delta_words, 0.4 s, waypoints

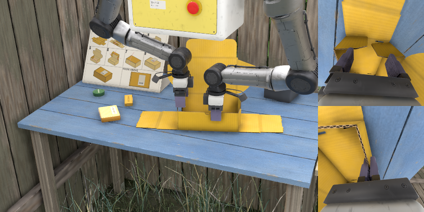R 179 807 1545, 0 100 1, -16 1 -99, 3. L 55 775 1649, 2 100 3, 17 -4 98, 82. Base. Camera 871, -2 44 90, 100 5 0

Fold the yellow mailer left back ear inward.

R down 7 near 3 tipnear 1 cw 1 close 2 L left 4 down 13 near 1 tipnear 2 tipleft 1 close 26 B500500500
